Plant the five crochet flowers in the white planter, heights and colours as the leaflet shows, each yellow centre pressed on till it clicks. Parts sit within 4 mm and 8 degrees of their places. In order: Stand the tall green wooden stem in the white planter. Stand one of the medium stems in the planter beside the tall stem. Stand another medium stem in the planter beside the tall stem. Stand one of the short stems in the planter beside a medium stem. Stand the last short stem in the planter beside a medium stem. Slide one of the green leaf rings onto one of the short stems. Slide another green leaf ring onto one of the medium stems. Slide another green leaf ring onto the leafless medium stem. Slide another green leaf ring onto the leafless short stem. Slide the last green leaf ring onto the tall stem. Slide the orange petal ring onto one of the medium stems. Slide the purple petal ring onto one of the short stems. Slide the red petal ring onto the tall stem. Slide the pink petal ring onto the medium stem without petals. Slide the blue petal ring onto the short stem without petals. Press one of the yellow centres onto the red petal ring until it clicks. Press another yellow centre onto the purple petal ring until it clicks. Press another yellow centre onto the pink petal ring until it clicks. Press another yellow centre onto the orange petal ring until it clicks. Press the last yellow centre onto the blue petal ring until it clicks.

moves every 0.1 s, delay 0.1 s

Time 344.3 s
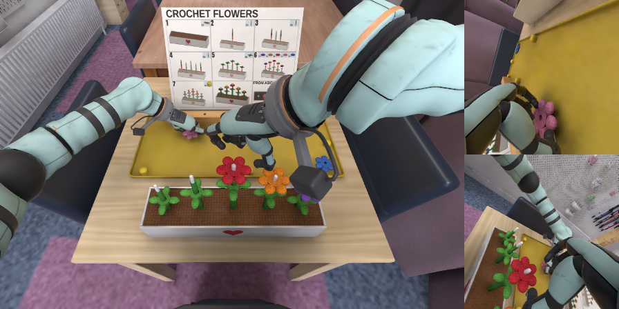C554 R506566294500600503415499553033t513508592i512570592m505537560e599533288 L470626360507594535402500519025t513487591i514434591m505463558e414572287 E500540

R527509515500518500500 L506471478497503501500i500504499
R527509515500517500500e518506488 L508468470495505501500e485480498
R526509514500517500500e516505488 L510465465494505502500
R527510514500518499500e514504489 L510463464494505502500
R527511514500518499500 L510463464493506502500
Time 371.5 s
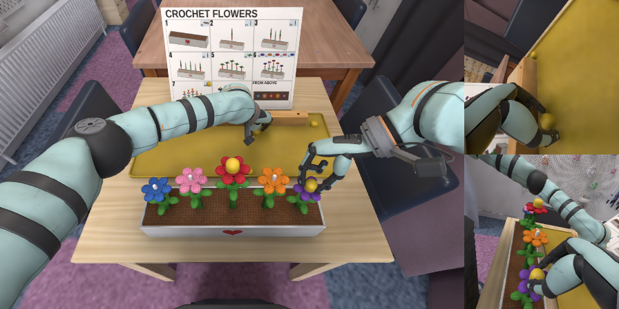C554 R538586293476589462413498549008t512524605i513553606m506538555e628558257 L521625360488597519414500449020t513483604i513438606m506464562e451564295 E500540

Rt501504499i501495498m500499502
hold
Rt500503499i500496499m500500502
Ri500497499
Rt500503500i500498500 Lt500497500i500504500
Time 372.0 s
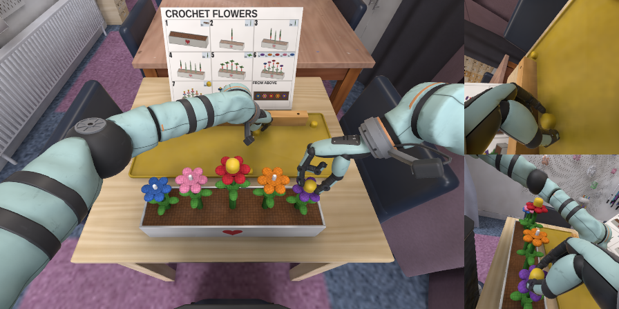C554 R537586293476589462413498549009t513524605i513553605m506537557e627558257 L521625360488597519414500449020t513483604i513438606m506464562e451564295 E500540

R499498499t500501500i500499500 Lt500491500i500509500
R499497499t500499500i501500500m500500499 Lt500492500
R499497499i500501500 Lt500495499i501506498m500500499
R499496499t500498500i500502500 Lt500493499i501507498m500500497
R500491499t500497500i500502500 Li501507498
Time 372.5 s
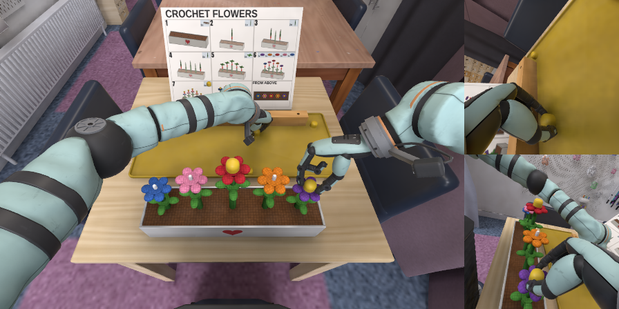C554 R537586293476589462413498549011t513522605i513555606m506537557e627558257 L521625360488597519414500449010t513477604i513446605m506464561e451564295 E500540

R500486499t500494500i500506500m500500501 L499497499t501493499m500500497
R500482502500501500500t500492500i500509500m500499503 L499492499m500500497
R503481507500504500500m500500504 L498486497t501494498e497491502
R510495520500509500500m500500504 L494480492500502499500m500500497e487487504
R516511533500514500500 L490475485500505499500
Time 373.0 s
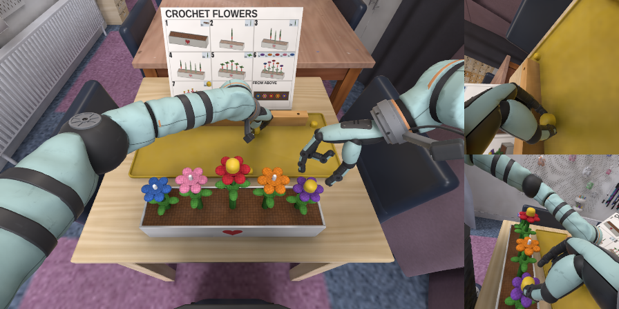C554 R539579296474589463415498553023t513514605i513564606m506536560e628554257 L521621360489597520413500450008t513476604i513446605m506463557e450562296 E500540

R519519539500516499500i500501500 L483471476500508500500
R519521540500516499500 L477467469500511500500m500499499
R519521540501517499500 L475466466499512500500
R519521539501517498500e494516505 L475467465499512500500
R520521539501517498500 L475467465499512500500
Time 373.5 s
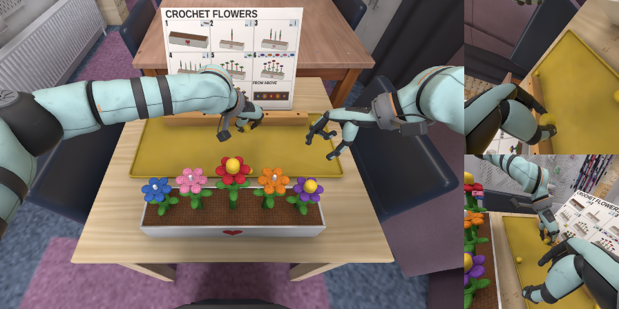C554 R549590318465589472435499576024t513513605i513565606m506536562e627558257 L511605345493597522406501466009t513476604i513446605m506463555e429552296 E500540

R520521540501517499500 L475466465499512500500
R519521540501517499500 L476467466498512501500
R519521541500518498500 L476467466498513501500
R519520541501518498500 L475467466499513500500
R519521540501517498500 L475467466499512500500
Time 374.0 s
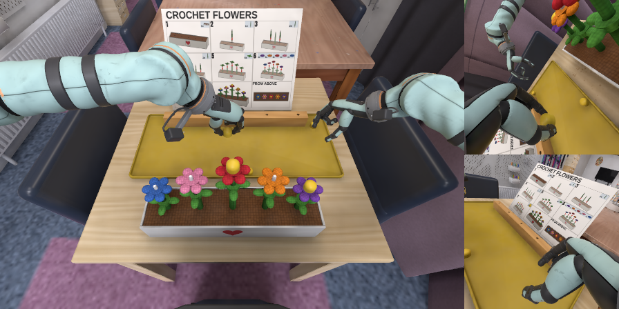C554 R560602342459590483462500592025t513513605i513565606m506536562e623566262 L498588327498597524401500488009t513476604i513446605m506462555e410542290 E500540

R519520540501517499500 L475467465499513500500
R519521539501517499500 L476468465499513500500
R517519536501516498500 L480473464499513500500
R515516532501514498500 L484479462499513501500
R511512523501511498500 L489487460499511501500
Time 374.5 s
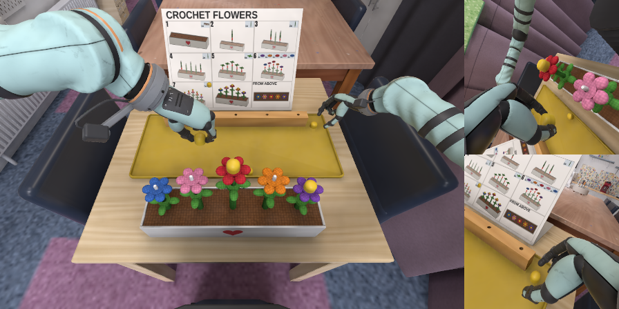C554 R571613364457590495490501600025t513513605i513565606m506536562e614571271 L486573308503597524401500512009t513476604i513446605m506462555e395533279 E500540

R507507514501507499500 L493493460498509500500
R503503506501504499500 L497496469498507500500
L499499480499505500500
L500499490e499499499
Le500498500
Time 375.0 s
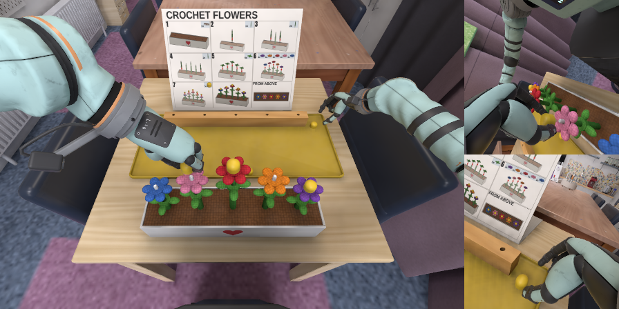C554 R573617370458591500500500600025t513513605i513565606m506536562e610573275 L484570292506597522403500525009t513476604i513446605m506462555e389531273 E500540

hold
L500499499
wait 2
R500498499 L500499499
R501498499
hold
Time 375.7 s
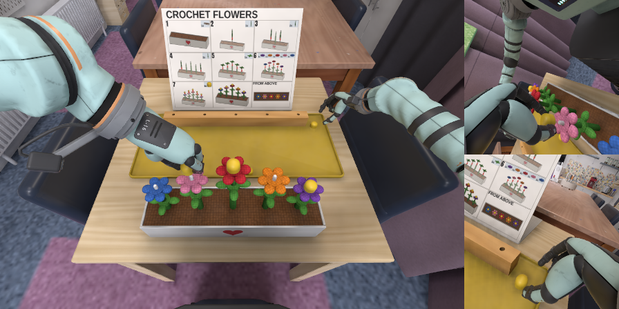C554 R574617370458591500500500600025t513513605i513565606m506536562e610573274 L484570292506597522403500525009t513476604i513446605m506462555e389530273 E500540

L500499499
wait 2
R497502499t500503500i500498500 L499501499501500498500
R495506498t500507499i500493499m500500499 L499505499501500496500
R493511498t500502500i500498500m500500501 L499508499501500497500
R492514499500499500500t500506499i500494499m500500499 L500510499501501498500
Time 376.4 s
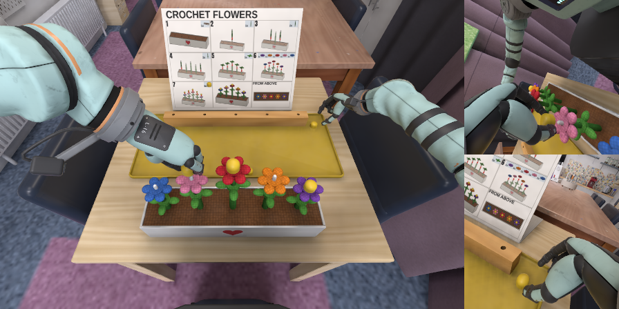C554 R573618369458591500500500600021t513516605i513563606m506536562e609574274 L484572292509597522403503525008t513476604i513446605m506462555e388532272 E500540

R493513499t500499500i500501500m500500501 L500509499
R495510498 L500507499
R496506498 L500506499
R497502499 L500505499
L499504499
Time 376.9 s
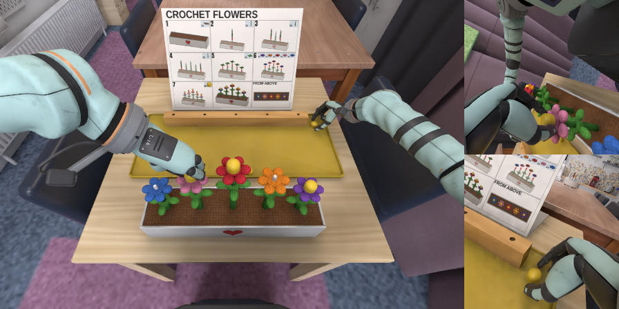C554 R570625369458591499499500600019t513517604i513561605m506536562e607577275 L484577292511597523403505526008t513476604i513446605m506462555e387535272 E500540

L499503499t502494499i501505499
R500499499
R500499499
L500500500
L500499500
